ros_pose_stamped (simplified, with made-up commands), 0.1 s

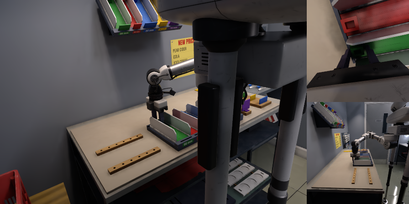R 616 -19 48, 0 -1 -100, -100 -1 0, 46. Base. Camera -126 440 484, 80 -48 -36, -54 -84 -9
pose: {position: {x: 0.6159, y: -0.0189, z: 0.0480}, orientation: {x: 0.710, y: -0.704, z: 0.003, w: 0.002}}
gripper: {position: 0.0455}
base: {forward: 0.0000, left: 0.0000, turn_left: 0.000}

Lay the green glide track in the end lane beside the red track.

pose: {position: {x: 0.6160, y: -0.0189, z: 0.0780}, orientation: {x: 0.710, y: -0.704, z: 0.003, w: 0.003}}
gripper: {position: 0.0457}
base: {forward: 0.0000, left: 0.0001, turn_left: 0.000}
